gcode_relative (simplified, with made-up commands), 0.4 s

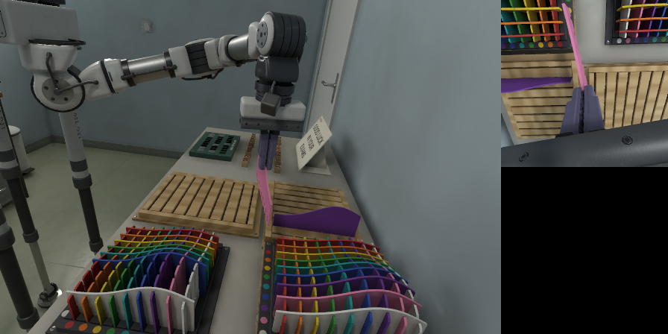R 762 -147 179, 1 1 -100, -98 -20 -1, 2. Base. Camera 768 -636 397, -6 90 -43, 99 11 10

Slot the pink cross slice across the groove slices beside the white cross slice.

G91 G1 X-63.0 Y-83.5 Z11.0 A-0.1 B0.2 C-42.2 S0.2
